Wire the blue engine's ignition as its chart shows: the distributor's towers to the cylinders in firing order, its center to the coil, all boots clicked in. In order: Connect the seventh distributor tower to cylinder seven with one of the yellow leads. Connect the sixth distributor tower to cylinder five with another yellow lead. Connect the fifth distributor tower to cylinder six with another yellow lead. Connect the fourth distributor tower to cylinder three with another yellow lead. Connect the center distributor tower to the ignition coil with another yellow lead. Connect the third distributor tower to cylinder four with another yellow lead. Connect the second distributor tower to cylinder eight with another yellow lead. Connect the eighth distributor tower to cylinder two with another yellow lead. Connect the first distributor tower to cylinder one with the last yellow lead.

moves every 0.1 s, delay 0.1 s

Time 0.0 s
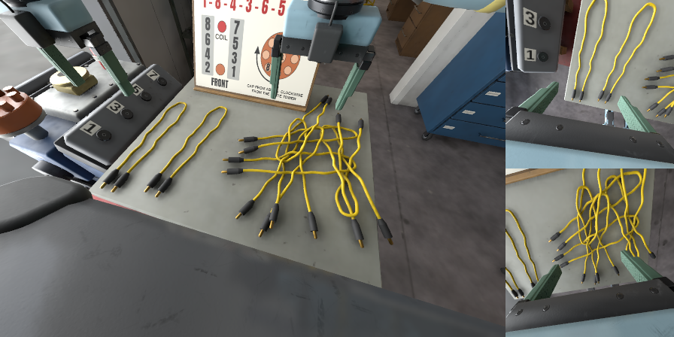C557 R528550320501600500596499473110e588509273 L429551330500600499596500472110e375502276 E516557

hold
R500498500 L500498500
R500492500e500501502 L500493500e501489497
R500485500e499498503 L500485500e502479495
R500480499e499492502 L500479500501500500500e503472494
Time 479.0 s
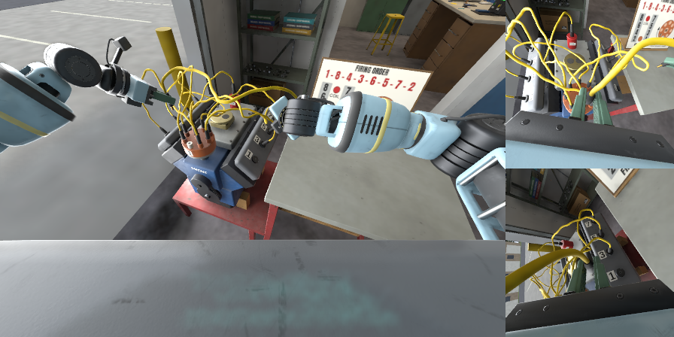C551 R525589371493559581562566458015e602553302 L440576376548567556576500435014e375555280 E500552

R501558499e495530496 L501538501
R501557500e494530495 L501535501
R498554501e490529496 L501530500
R494548502501501500500e486526497 L500527500
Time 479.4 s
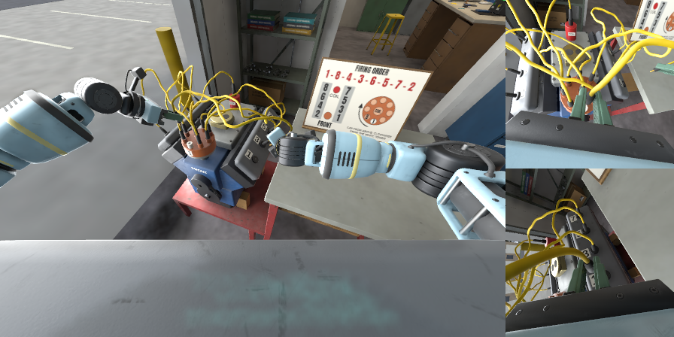C551 R525614371493559581562566457015e600566300 L441591376549567556575500434014e376561279 E500552

R488539503e481522500 L500526500
R484531505500500500500e478517502 L499524501
R482525507 L499521500
R483523506 L500517500
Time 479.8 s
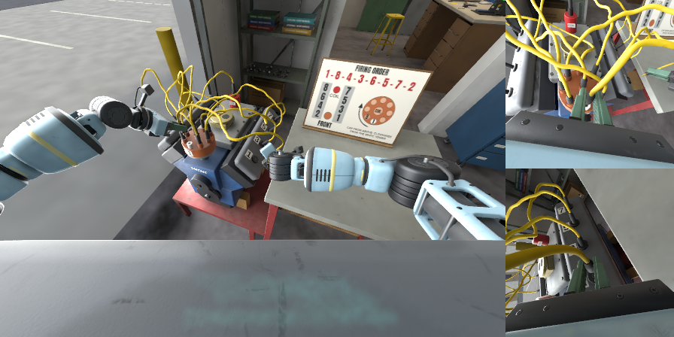C551 R519630373493558581562566457015e593576300 L441602376549567556575500434014e376565278 E500552

R486517504 L501513500
R491510503 L501508500
R496504502 L500504500
hold
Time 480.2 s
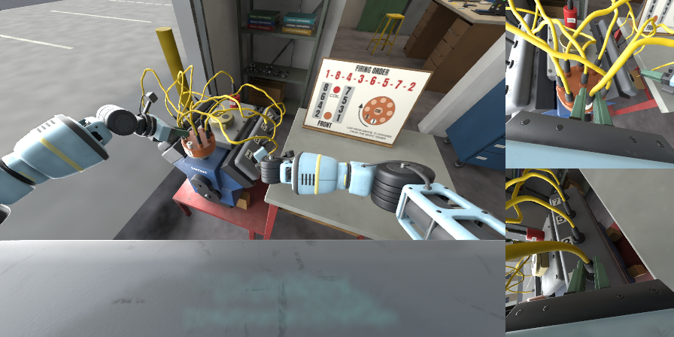C551 R514637375493558581562566457015e585580300 L441607376549567556575500434014e377567278 E500552

hold
hold
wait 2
L501499500
hold
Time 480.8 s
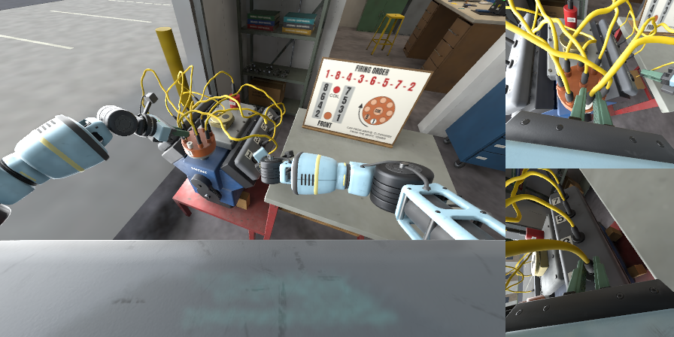C551 R514637375493558581562566457015e584581300 L441607376549567556575500434014e377567278 E500552

hold
hold
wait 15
R496500501 L502505500501500500500
R493500503499499501500 L504510499
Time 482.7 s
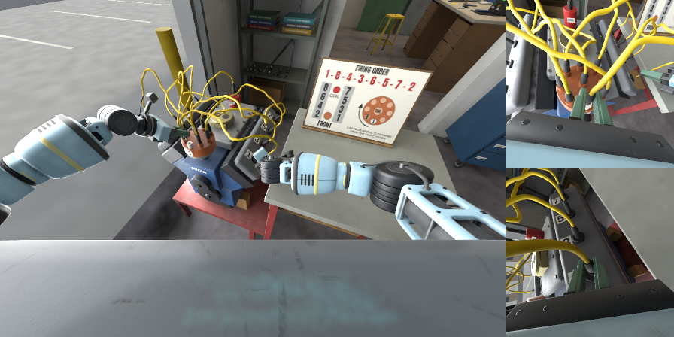C551 R514637375493558581562566457015e584581300 L441607376549567556575500434014e377567278 E500552

R493501502 L503511499
R496502502 L501507500
R497504501 L500505500
R497504501 L500505500
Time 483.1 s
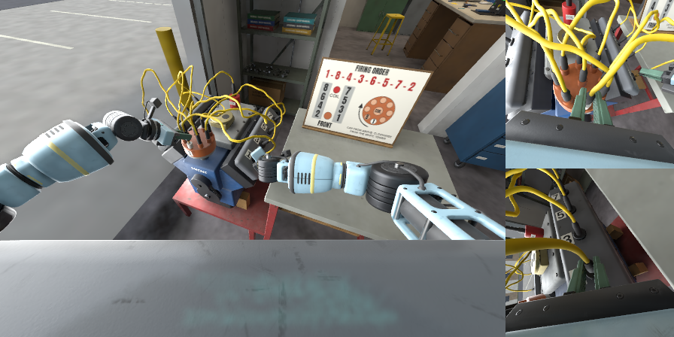C551 R511638376492559580562566457015e582581301 L442611376549567556575501434014e377569278 E500552

R496504501 L499505500
R496504501 L500505500
L499504500
R497502500
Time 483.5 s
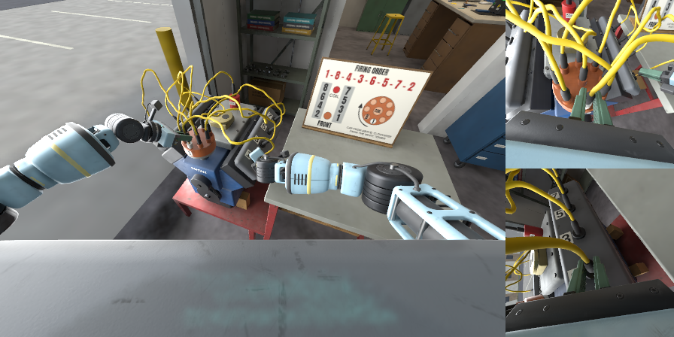C551 R510639377493559581561566457015e580582301 L442613376549566557575501434014e378570278 E500552

Re499497502
hold
hold
R496503500 L499506500
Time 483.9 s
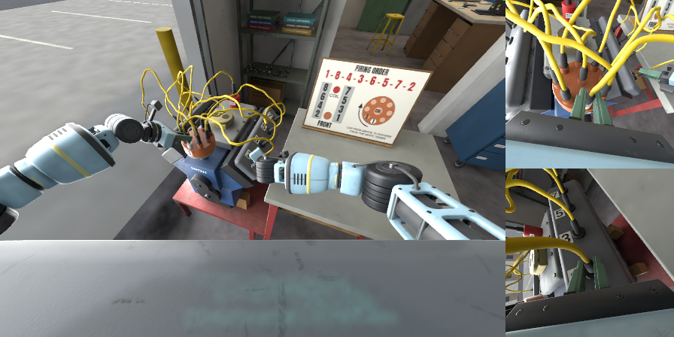C551 R510639377493559581561566457015e580581301 L442613376549566557575501434014e378570278 E500552

R494506501 L499509500
R493507501 L499512500
R492508502 L499512500
R491510502 L500514500499500500500
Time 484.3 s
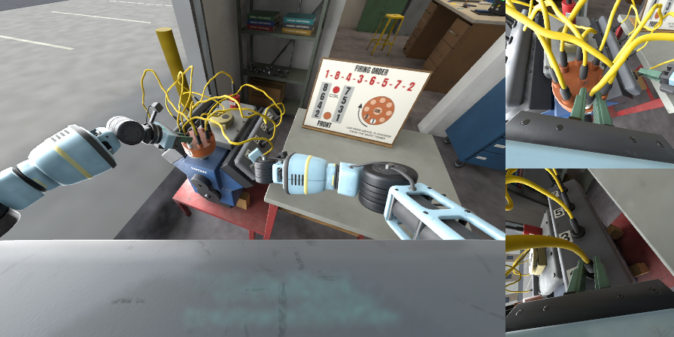C551 R509640378493558581561566457015e578582301 L442614377549565557575501434014e378571278 E500552

R490511502 L500516501
L500515501
R492509502
hold
